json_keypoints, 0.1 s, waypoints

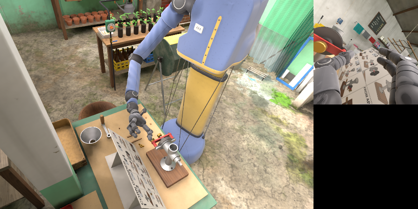R 782 80 1085, 52 83 21, 61 -53 58, 67, tips 0 -44 176, 15 45 178, -15 45 178. Base. Camera 1257 466 1964, -57 -39 -72, -64 76 9
{"arm": {"points": [719.4, -18.9, 1059.7, 755.2, 103.5, 1060.1, 808.2, 57.3, 1110.6], "thumb": [0.0, -43.9, 176.4], "index": [15.2, 45.3, 177.8], "middle": [-15.2, 45.0, 177.9]}, "base": [0.0, 0.0, 0.000]}

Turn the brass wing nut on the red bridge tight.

{"arm": {"points": [724.6, -21.2, 1041.7, 758.7, 102.4, 1043.0, 829.7, 49.7, 1060.9], "thumb": [0.0, -47.9, 176.3], "index": [15.2, 45.5, 177.6], "middle": [-15.2, 44.6, 177.6]}}
